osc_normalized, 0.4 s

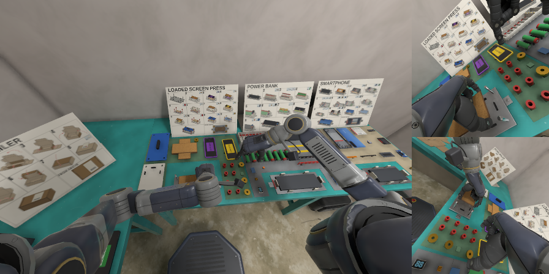R 414 -218 149, 0 1 -100, 17 98 1, 55, tips 15 -1 124, 15 95 126, 6 43 74, -10 40 66, -21 39 60. L 364 -43 77, 2 0 -100, -100 1 -2, 44, tips 15 -6 124, 16 -85 125, 6 -45 63, -10 -43 56, -22 -42 50. Base. Camera 111 -9 667, 65 -5 -76, -8 -100 0

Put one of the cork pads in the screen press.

[0.000, 0.000, 0.000, 0.000, 0.000, 0.000, -0.15, 0.000, 0.000, 0.000, 0.000, 0.000, 0.000, 0.000, 0.000, 0.000, 0.000, 0.000, 0.000, 0.000, 0.000, 0.000, -0.007, -0.003, -0.152, -0.001, 0.003, 0.005, 0.40, 0.000, 0.000, 0.000, 0.000, 0.000, 0.000, 0.000, 0.000, 0.000, 0.000, 0.000, 0.000, 0.000, 0.000, 0.000, 0.000, 0.000, 0.000]
